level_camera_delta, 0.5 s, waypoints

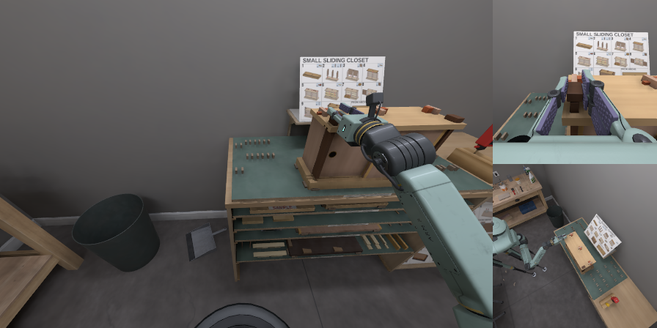R 283 179 506, -5 1 100, 100 -1 5, 23. Base. Camera 511, 0 60 80, 100 0 0

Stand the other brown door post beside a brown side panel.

R499507500500500499477 B500500500
